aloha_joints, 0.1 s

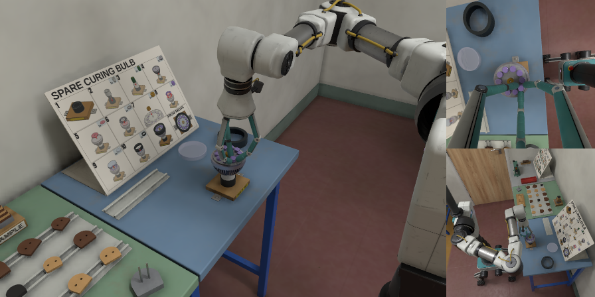R joints 99 38 -87 132 90 -97 -50, 472 -81 120, 9 -8 -99, -81 58 -12, 12, tips 0 -12 199, 12 6 200, -10 6 199. Torso joints 284. Base. Camera 100 528 644, 45 -69 -57, -83 -55 0
[1.719, 0.666, -1.524, 2.308, 1.570, -1.696, -0.879, 0.07, 0.000, -0.012, 0.199, 0.012, 0.006, 0.200, -0.010, 0.006, 0.199, 0.284, 0.000, 0.000, 0.000]

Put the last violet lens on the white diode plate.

[1.715, 0.666, -1.529, 2.309, 1.561, -1.693, -0.879, 0.06, 0.000, -0.012, 0.199, 0.012, 0.006, 0.200, -0.010, 0.006, 0.199, 0.284, 0.000, 0.000, 0.000]
